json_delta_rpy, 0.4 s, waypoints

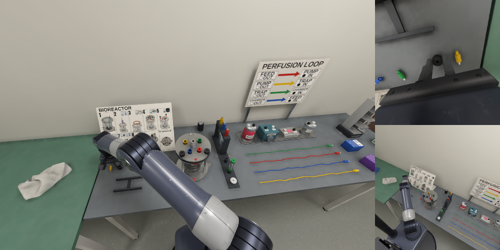R 502 475 25, 0 0 -100, -11 99 0, 27. Base. Head -7 44. Camera 23 146 763, 72 -8 -69, -11 -99 0

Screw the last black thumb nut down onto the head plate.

{"arm": {"position": {"x": 0.3, "y": 0.3, "z": 9.8}, "rotation": {"roll": -0.1, "pitch": 0.1, "yaw": 0.0}, "grip": 0.00}, "base": {"forward": 0.0, "left": -0.1, "turn_left": 0.0}}
